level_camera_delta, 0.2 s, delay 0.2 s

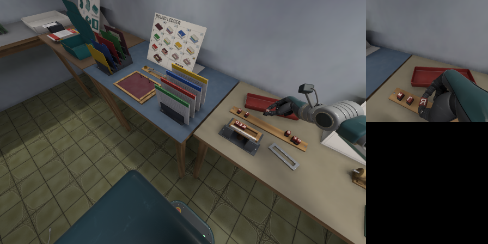R 370 442 382, -48 82 30, 56 2 83, 6, tips 15 30 124, 17 58 125, 6 43 71, -10 40 63, -21 40 56. Base. Camera 564, 0 81 59, 100 0 0

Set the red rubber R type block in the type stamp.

R428485439497508503494t502516495i502484494m500500496r500500496l500500498 B500500500
